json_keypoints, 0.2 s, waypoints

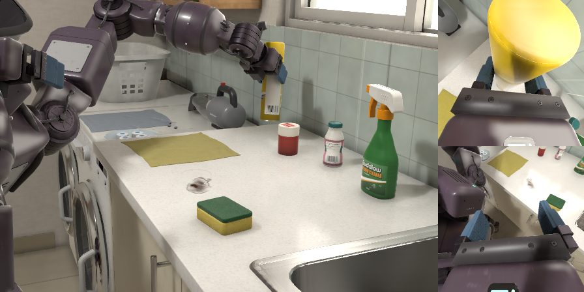R 457 -57 1188, -1 92 -40, 99 7 14, 94. L 610 729 1089, 19 77 -61, 98 -19 7, 56. Camera 1045 -734 1330, -36 89 -28, 93 38 1
{"right": {"points": [458.2, -167.0, 1236.1, 400.5, -61.4, 1179.9, 513.1, -52.9, 1195.9]}, "left": {"points": [587.1, 636.5, 1161.6, 647.6, 721.9, 1091.7, 573.1, 736.4, 1086.2]}}

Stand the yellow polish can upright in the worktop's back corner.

{"right": {"points": [457.8, -167.3, 1236.5, 400.1, -61.7, 1180.2, 512.7, -53.2, 1196.3]}, "left": {"points": [582.1, 657.6, 1126.0, 642.0, 748.2, 1065.2, 578.0, 765.6, 1064.4]}}
